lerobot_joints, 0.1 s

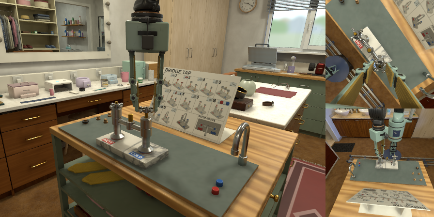R joints 17 41 97 1 42 -63, 806 -235 1067, 1 1 -100, 71 -71 0, 45. Torso joints 233. Camera 323 -681 1257, 75 59 -30, 63 -78 4
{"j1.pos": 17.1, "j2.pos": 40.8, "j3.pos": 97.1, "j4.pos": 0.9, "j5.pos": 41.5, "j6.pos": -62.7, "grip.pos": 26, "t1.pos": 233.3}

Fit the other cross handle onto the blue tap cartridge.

{"j1.pos": 17.1, "j2.pos": 41.8, "j3.pos": 97.2, "j4.pos": 0.8, "j5.pos": 40.7, "j6.pos": -62.8, "grip.pos": 20, "t1.pos": 233.2}
